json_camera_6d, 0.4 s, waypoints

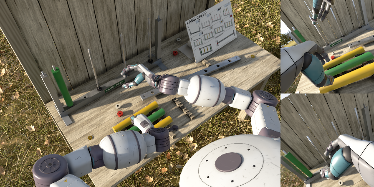R -74 -71 1326, -85 34 40, -6 -82 57, 51, tips 22 23 153, 33 94 155, 9 93 155. L 9 177 1336, -9 37 92, 62 75 -24, 53, tips 21 -22 153, 33 -95 154, 9 -95 155. Base. Camera 1326, -4 -60 -80
{"right": {"position": [-0.074, -0.071, 1.326], "rotation": [-0.521, -0.458, -0.720, -0.060, -0.822, 0.566], "gripper": 0.051, "thumb": [0.022, 0.023, 0.153], "index": [0.033, 0.094, 0.155], "middle": [0.009, 0.093, 0.155]}, "left": {"position": [0.009, 0.177, 1.336], "rotation": [0.778, -0.554, 0.296, 0.622, 0.745, -0.241], "gripper": 0.053, "thumb": [0.021, -0.022, 0.153], "index": [0.033, -0.095, 0.154], "middle": [0.009, -0.095, 0.155]}, "base": [0.000, 0.000, 0.000]}

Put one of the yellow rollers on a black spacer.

{"right": {"position": [0.040, -0.093, 1.278], "rotation": [-0.696, -0.351, -0.626, -0.112, -0.809, 0.577], "gripper": 0.051, "thumb": [0.022, 0.022, 0.153], "index": [0.033, 0.094, 0.155], "middle": [0.009, 0.094, 0.155]}, "left": {"position": [0.064, 0.192, 1.389], "rotation": [0.809, -0.487, 0.330, 0.570, 0.788, -0.233], "gripper": 0.052, "thumb": [0.021, -0.023, 0.153], "index": [0.033, -0.094, 0.154], "middle": [0.009, -0.094, 0.154]}, "base": [0.000, 0.000, 0.000]}
